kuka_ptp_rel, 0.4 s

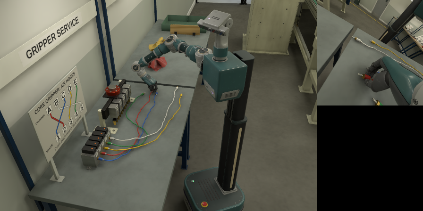R joints 79 79 -115 67 -63 92 26, 299 -540 22, -6 -4 -100, -71 70 1, 9, tips 15 34 124, 24 57 126, 7 58 125, -10 40 61, -21 40 55. Torso joints 764. Base. Camera 726 1212 1164, -21 -79 -58, -96 28 -4

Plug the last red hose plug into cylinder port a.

PTP_REL {A1 6.24, A2 1.35, A3 3.65, A4 13.71, A5 -9.66, A6 7.26, A7 2.31}
GRIP(0.0)
SET_thumb({thumb_x -0.8, thumb_y 3.3, thumb_z -0.9})
SET_index({index_x 0.3, index_y -1.5, index_z -0.8})
SET_middle({middle_x -0.6, middle_y -1.4, middle_z -0.7})
SET_ring({ring_x 0.1, ring_y 0.9, ring_z -1.4})
SET_little({little_x -0.5, little_y 1.1, little_z -2.3})
